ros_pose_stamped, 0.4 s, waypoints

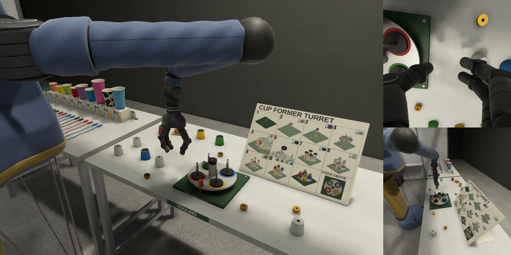R 598 -258 127, -1 0 -100, -5 100 0, 48, tips 0 -38 177, 15 33 178, -15 33 178. Base. Camera -248 -944 710, 75 53 -40, 57 -82 -2
pose: {position: {x: 0.5979, y: -0.2578, z: 0.1272}, orientation: {x: 0.027, y: -1.000, z: 0.002, w: 0.004}}
gripper: {position: 0.0484}
thumb: {thumb_x: 0.0000, thumb_y: -0.0381, thumb_z: 0.1765}
index: {index_x: 0.0152, index_y: 0.0329, index_z: 0.1782}
middle: {middle_x: -0.0152, middle_y: 0.0327, middle_z: 0.1777}
base: {forward: 0.0000, left: 0.0000, turn_left: 0.000}

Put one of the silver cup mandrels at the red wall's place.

pose: {position: {x: 0.6076, y: -0.1555, z: 0.0875}, orientation: {x: 0.027, y: -1.000, z: 0.000, w: 0.003}}
gripper: {position: 0.0463}
thumb: {thumb_x: 0.0000, thumb_y: -0.0351, thumb_z: 0.1764}
index: {index_x: 0.0152, index_y: 0.0339, index_z: 0.1782}
middle: {middle_x: -0.0152, middle_y: 0.0337, middle_z: 0.1777}
